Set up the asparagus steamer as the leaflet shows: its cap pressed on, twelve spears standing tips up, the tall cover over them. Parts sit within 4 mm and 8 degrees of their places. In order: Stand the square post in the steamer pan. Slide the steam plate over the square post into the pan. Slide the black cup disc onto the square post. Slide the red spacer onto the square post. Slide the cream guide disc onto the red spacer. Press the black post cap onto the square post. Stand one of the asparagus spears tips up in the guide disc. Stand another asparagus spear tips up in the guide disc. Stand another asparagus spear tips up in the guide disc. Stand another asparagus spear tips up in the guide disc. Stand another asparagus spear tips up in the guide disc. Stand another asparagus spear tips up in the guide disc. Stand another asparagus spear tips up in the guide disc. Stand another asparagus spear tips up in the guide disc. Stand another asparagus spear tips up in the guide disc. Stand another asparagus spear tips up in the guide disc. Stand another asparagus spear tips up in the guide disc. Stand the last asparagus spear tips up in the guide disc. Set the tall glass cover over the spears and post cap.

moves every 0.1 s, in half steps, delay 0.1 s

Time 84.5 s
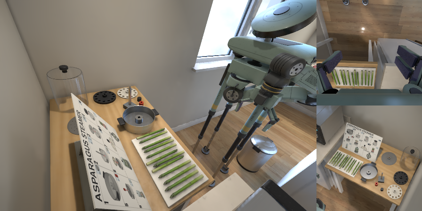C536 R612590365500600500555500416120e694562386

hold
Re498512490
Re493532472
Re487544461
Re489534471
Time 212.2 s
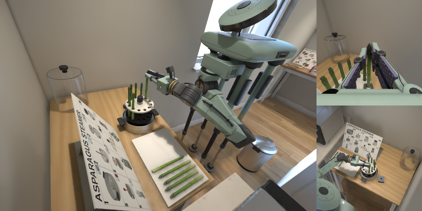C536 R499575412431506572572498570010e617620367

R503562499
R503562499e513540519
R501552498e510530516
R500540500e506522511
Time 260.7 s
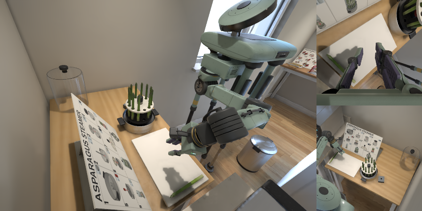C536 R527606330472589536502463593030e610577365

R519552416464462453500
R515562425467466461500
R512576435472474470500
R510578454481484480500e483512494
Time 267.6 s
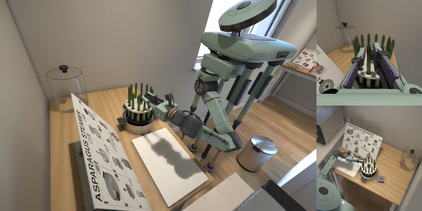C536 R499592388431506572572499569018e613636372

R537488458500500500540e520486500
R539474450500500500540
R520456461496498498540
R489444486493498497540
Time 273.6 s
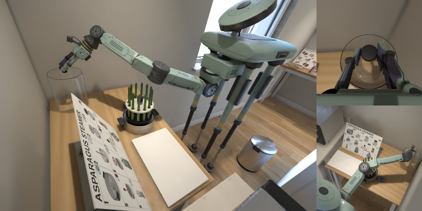C536 R387583431431564467457499590039e510572420

R503456499
R510424498e508460521
R524400496498502504500e512452512
R542388486498504504500e524448491
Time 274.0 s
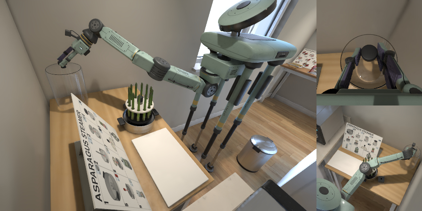C536 R388574431431565468457499590039e510568423

R560388479499506502500e529460470
R578390470499508502500e535474448
R592394467499510502500e537480438
R601404463499510502500e542488433
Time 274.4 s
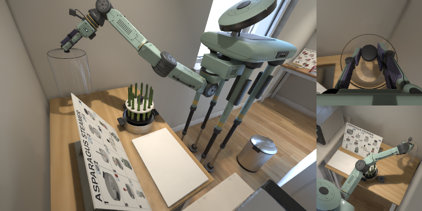C536 R402551426430565471462500592039e516560418

R607410463499510502500e548486434
R614418462499510502500e556480431
R620424465497510501500e563478434
R621432466497510501500e563482439
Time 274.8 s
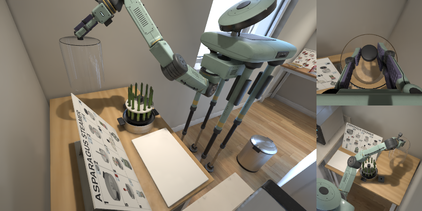C536 R425534418427564476469500595039e526557403

R624438465500510500500e566488442
R629444465500510500500e575486442
R632450466499510502500e581488443
R633458469499508502500e577496447
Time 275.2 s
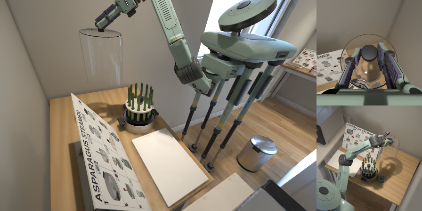C536 R451522411426565482477501597039e540554391

R632468471501506503500e568506452
R627478473502504501500e581504454
R615488476502502501500e589500460
R594500482502500501500e590498467
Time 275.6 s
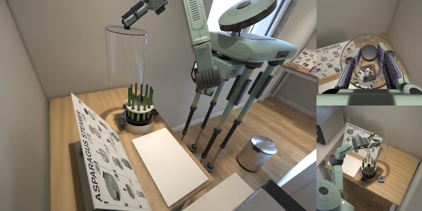C536 R478517405425564486481500598039e556554380

R574510488e574506473
R545518492e548514478
R524522496e534514483
R510514498e522508490
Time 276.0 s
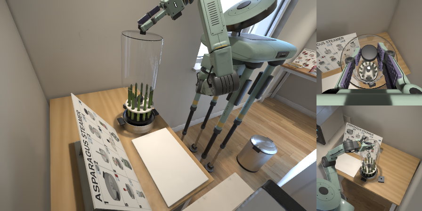C536 R491520403424564486481499598039e571555375

Re512502497
hold
R502496501
R502500501
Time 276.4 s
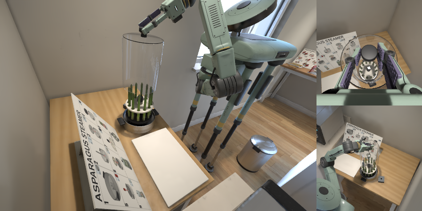C536 R491521403424564486481499598039e574556373

R502520501500500500500
R501544498e508530482
R501562498501500498500e532532477
R503572499e541534477
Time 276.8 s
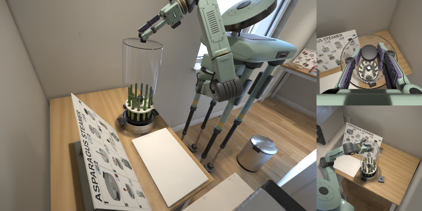C536 R491528403424564486481499598039e574559371

R504576500e532542477
R503578499e519550478
R502576501e514552480
R502578501e513554482
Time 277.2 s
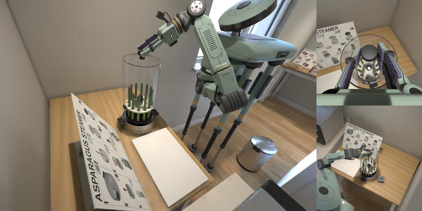C536 R491545403425564486481499598039e581569366

R504578502e512556484
R502574501e512550488
R504564502e513544491
R504546500e510534493
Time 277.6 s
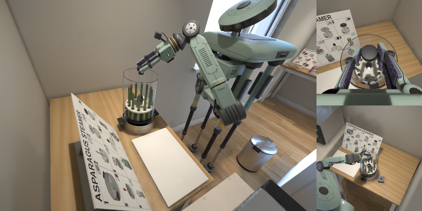C536 R491562403425564486481499598039e584581363

R504524502e503518497
R502504501e501506498
Re500498500
R502494501500500500500
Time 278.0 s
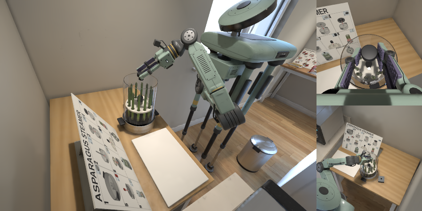C536 R491568403425565486481499598039e585586362

R503496499
R503500499
R503506499
R502508501
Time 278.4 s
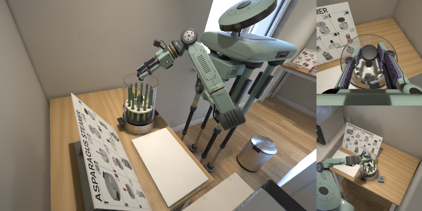C536 R491568403425565486481499598039e585586362

R502510501
R502512501
R504516502
R504508502
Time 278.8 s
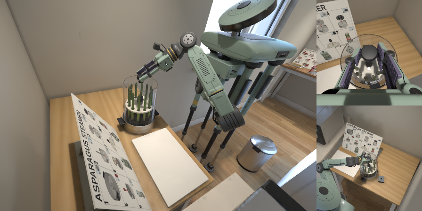C536 R491572403425565486481499598039e586589361

hold
hold
hold
hold
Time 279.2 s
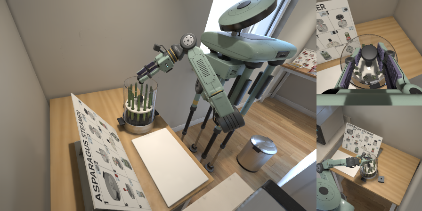C536 R491572403425565486481499598039e586590361

hold
hold
R498504499501500498510
R498504499501500498508
hold
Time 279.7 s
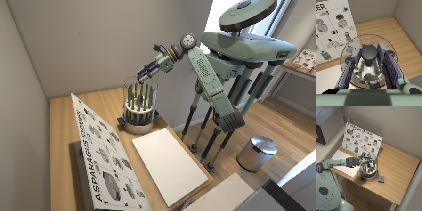C536 R491572403425565486481499598039e586590361

hold
R502498501500500500533
R514488502
R533472504
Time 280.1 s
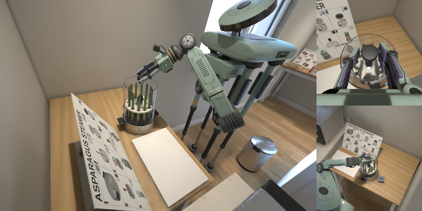C536 R491572403425565486481499598047e586590361

R551452508
R563436511e541450508
R567424513e564430514
R567416513e557426520
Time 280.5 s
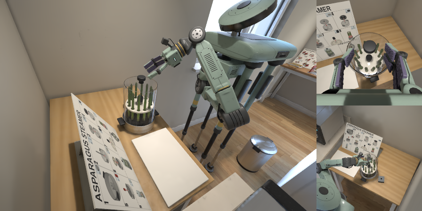C536 R501563404425565486481499598078e591584362

R555428510e548440520
R541450508e549456518
R522476504e534474513
Re517490506
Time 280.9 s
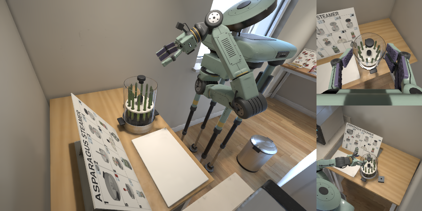C536 R513549406425565486481499598080e603571366

R500498500
hold
hold
hold
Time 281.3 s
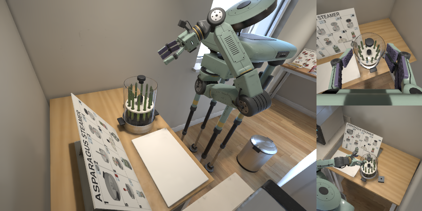C536 R514548407425565486481499598080e605569367

hold
hold
hold
hold
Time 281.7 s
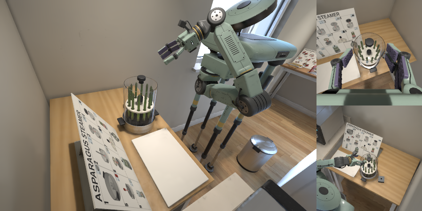C536 R514548407425565486481499598080e605570367

hold
hold
hold
hold
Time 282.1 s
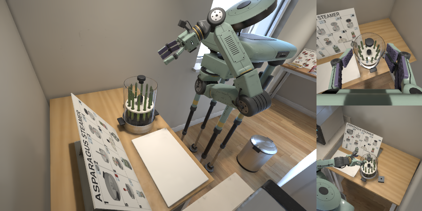C536 R514548407425565486481499598080e605570367

done
